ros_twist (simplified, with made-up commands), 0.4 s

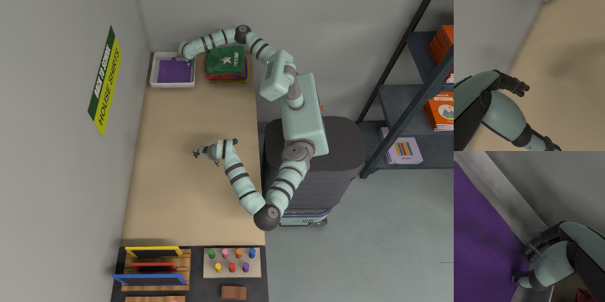R 629 -490 818, 0 1 -100, 7 -100 -1, 25, tips 13 20 105, 18 58 105, 3 57 105. L 499 191 928, -1 0 -100, -87 50 1, 81, tips 13 10 103, 18 -89 104, 3 -90 105. Base. Camera 403 874 2129, 1 -52 -86, -100 0 -1

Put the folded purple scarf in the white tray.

right_twist: {linear: {x: 0.002, y: -0.009, z: -0.001}, angular: {x: 0.00, y: 0.00, z: 0.00}}
right_gripper: {position: 0.000}
right_thumb: {thumb_x: 0.005, thumb_y: 0.044, thumb_z: -0.013}
right_index: {index_x: 0.000, index_y: -0.028, index_z: -0.008}
right_middle: {middle_x: 0.000, middle_y: -0.014, middle_z: -0.005}
left_twist: {linear: {x: 0.000, y: 0.000, z: 0.000}, angular: {x: 0.00, y: 0.00, z: 0.00}}
left_gripper: {position: 0.080}
left_thumb: {thumb_x: 0.000, thumb_y: 0.000, thumb_z: 0.000}
left_index: {index_x: 0.000, index_y: 0.000, index_z: 0.000}
left_middle: {middle_x: 0.000, middle_y: 0.000, middle_z: 0.000}
cmd_vel: {linear: {x: 0.000, y: 0.000}, angular: {z: 0.000}}
